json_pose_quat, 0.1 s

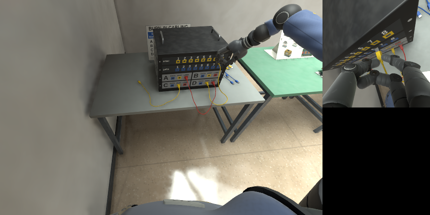R 876 -481 1079, 45 38 -81, -37 -74 -56, 0, tips 0 -2 171, 15 22 176, -15 -24 120. Base. Head -7 49. Camera 132 -19 1563, 64 -8 -76, -13 -99 -1
{"arm": {"position": [0.876, -0.481, 1.079], "rotation": [0.257, -0.916, 0.252, -0.176], "gripper": 0.000, "thumb": [0.000, -0.002, 0.171], "index": [0.015, 0.022, 0.176], "middle": [-0.015, -0.024, 0.120]}, "base": [0.000, 0.000, 0.000], "head": [-0.126, 0.862]}

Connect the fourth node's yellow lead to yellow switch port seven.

{"arm": {"position": [0.884, -0.482, 1.079], "rotation": [0.256, -0.917, 0.251, -0.173], "thumb": [0.000, 0.015, 0.159], "index": [0.015, 0.000, 0.167], "middle": [-0.015, -0.025, 0.119]}, "base": [0.000, 0.000, -0.001]}
